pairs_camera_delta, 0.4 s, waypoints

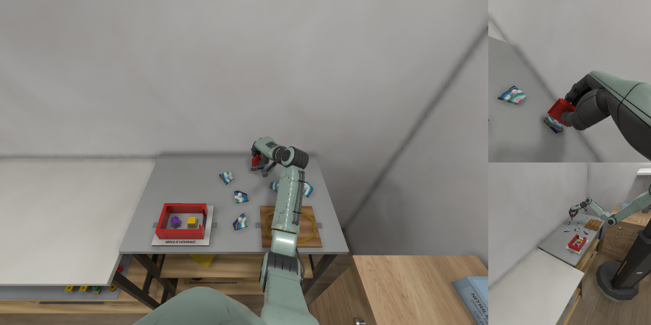R 67 -19 924, -12 38 92, -45 -84 29, 10, tips 19 41 149, 31 70 150, 8 69 149, -13 52 67. Base. Head 56 45. Camera 778, 0 -71 -71

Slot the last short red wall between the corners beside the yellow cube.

position x=-96 y=+76 z=-76 rotation rx=-2.5 ry=-16.1 rz=-21.1 grip=-10 thumb thumb_x=+1 thumb_y=+17 thumb_z=-5 index index_x=-1 index_y=-7 index_z=-2 middle middle_x=-1 middle_y=-6 middle_z=-2 ring ring_x=+0 ring_y=+0 ring_z=+0
